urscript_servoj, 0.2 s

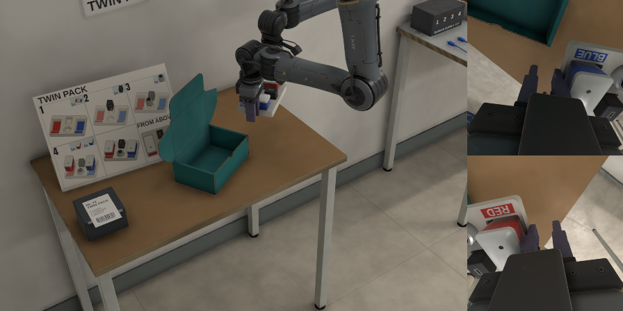R joints -27 12 -22 118 -27 -89 67, 219 -129 166, 0 -1 -100, -26 -97 1, 24. L joints -15 9 -33 110 -1 -92 20, 275 79 167, 0 -1 -100, -26 -97 1, 25. Torso joints 681. Base. Camera 177 1600 1203, 9 -78 -62, -100 -7 -5
servoj([-0.4676, 0.2131, -0.3760, 2.0609, -0.4788, -1.5553, 1.1711]) # right
rq_move(189) # right
servoj([-0.2634, 0.1655, -0.5784, 1.9234, -0.0096, -1.6114, 0.3493]) # left
rq_move(188) # left
set_torso([0.681])
set_base([0.000, 0.000, 0.0000])

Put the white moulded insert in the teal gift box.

servoj([-0.4090, 0.1832, -0.4718, 2.0604, -0.4689, -1.6125, 1.2552]) # right
rq_move(185) # right
servoj([-0.3219, 0.1321, -0.4421, 1.9935, -0.0443, -1.6399, 0.2196]) # left
rq_move(184) # left
set_base([0.000, 0.000, -0.0001])
